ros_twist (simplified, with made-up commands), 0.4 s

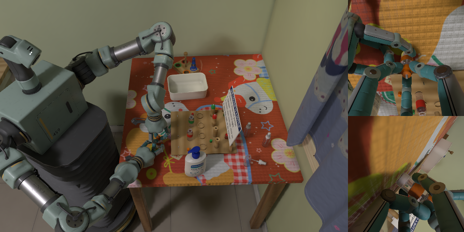R 396 203 21, 2 92 -40, 0 40 92, 29, tips 0 28 102, 20 10 153, -18 4 150. L 394 213 72, 0 0 -100, -83 56 0, 14, tips 0 15 146, 10 -8 145, -16 -7 146. Base. Camera 836 -369 1102, -33 54 -77, 87 48 -3

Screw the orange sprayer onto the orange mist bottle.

right_twist: {linear: {x: 0.000, y: 0.000, z: 0.000}, angular: {x: 0.00, y: 0.00, z: 0.00}}
right_gripper: {position: 0.015}
right_thumb: {thumb_x: 0.000, thumb_y: 0.000, thumb_z: 0.000}
right_index: {index_x: 0.000, index_y: 0.000, index_z: 0.000}
right_middle: {middle_x: 0.000, middle_y: 0.000, middle_z: 0.000}
left_twist: {linear: {x: 0.003, y: 0.004, z: 0.019}, angular: {x: 0.00, y: 0.00, z: 0.02}}
left_gripper: {position: 0.019}
left_thumb: {thumb_x: 0.003, thumb_y: 0.029, thumb_z: 0.012}
left_index: {index_x: 0.022, index_y: -0.034, index_z: 0.015}
left_middle: {middle_x: -0.048, middle_y: -0.008, middle_z: 0.021}
cmd_vel: {linear: {x: 0.000, y: 0.000}, angular: {z: 0.000}}
